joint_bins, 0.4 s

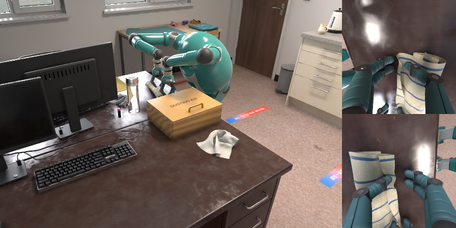R joints 121 46 -82 120 92 -82 -71, 386 -15 18, 0 0 -100, -99 14 0, 26, tips 0 -24 145, 12 20 147, -12 20 147. L joints 131 70 -100 128 -85 70 77, 414 149 18, 0 0 -100, 100 -9 0, 22, tips 0 21 145, 12 -19 146, -12 -19 146. Torso joints 323. Base. Camera 1302 1485 810, -49 -71 -51, -83 56 1

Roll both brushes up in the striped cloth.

128 128 128 129 127 128 129 47 128 130 128 128 128 128 128 128 128 128 128 128 129 127 128 129 47 128 128 128 128 128 128 128 128 128 128 128 128 128
